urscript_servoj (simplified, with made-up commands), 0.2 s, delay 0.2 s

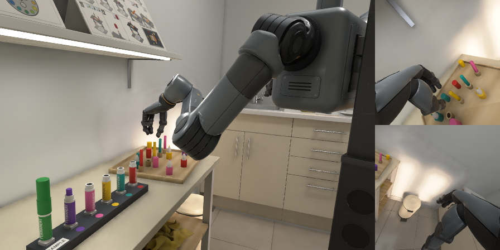R joints 48 147 -79 130 -48 22 159, 380 -424 282, 0 -1 -100, 100 -1 0, 96, tips 17 -13 122, 29 106 123, 6 107 125, -18 107 121. L joints 18 33 -34 113 3 -81 53, 580 178 134, 9 5 -99, -98 -15 -9, 27, tips 17 -25 124, 25 -68 125, 6 -69 124, -13 -40 67. Torso joints 685. Base. Camera -230 813 358, 69 -70 -18, -71 -71 4
right: servoj([0.8325, 2.5585, -1.3710, 2.2669, -0.8454, 0.3791, 2.7679])
right: rq_move(0)
right: set_thumb([0.017, -0.013, 0.122])
right: set_index([0.029, 0.106, 0.123])
right: set_middle([0.006, 0.107, 0.125])
right: set_ring([-0.018, 0.107, 0.121])
left: servoj([0.3101, 0.5843, -0.5948, 1.9737, 0.0576, -1.4203, 0.9322])
left: rq_move(182)
left: set_thumb([0.017, -0.025, 0.124])
left: set_index([0.025, -0.068, 0.125])
left: set_middle([0.006, -0.069, 0.124])
left: set_ring([-0.013, -0.040, 0.067])
set_torso([0.685])
set_base([0.000, 0.000, 0.0000])

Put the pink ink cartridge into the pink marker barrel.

right: servoj([0.8337, 2.5579, -1.3722, 2.2665, -0.8444, 0.3798, 2.7669])
left: servoj([0.5323, 0.3937, -0.7329, 1.6798, -0.0152, -1.3996, 1.0267])
left: rq_move(183)
left: set_thumb([0.018, -0.025, 0.124])
set_base([0.000, 0.000, -0.0004])
